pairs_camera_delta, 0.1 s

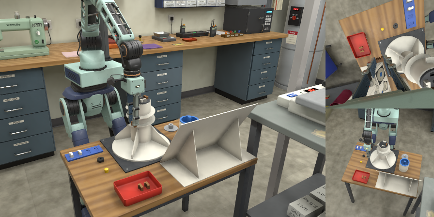R -118 42 1138, -1 92 39, -50 -34 79, 27. Base. Camera 737, 1 -92 -40

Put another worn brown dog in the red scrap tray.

position x=+3 y=+46 z=-30 rotation rx=-1.2 ry=+0.1 rz=-0.4 grip=-12 | base forward=+0 left=+0 turn_left=+0.0
